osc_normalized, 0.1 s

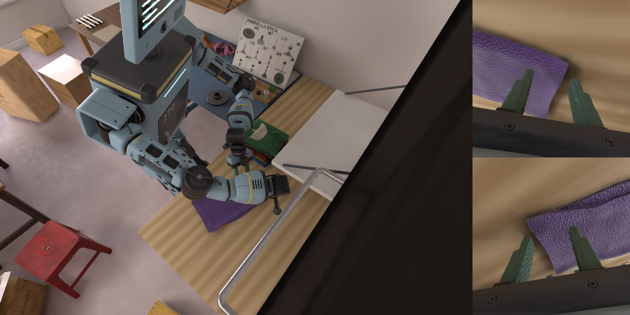R 516 -144 815, -40 12 -91, -60 -78 16, 46. L 411 -61 811, 23 -34 -91, 60 79 -14, 46. Base. Camera 642 -659 1854, -23 54 -81, 94 34 -4

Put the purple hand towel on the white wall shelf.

[-0.002, -0.002, -0.017, 0.000, 0.000, 0.000, 0.16, -0.002, -0.003, -0.018, 0.000, 0.000, 0.000, 0.16, 0.000, 0.000, 0.000]
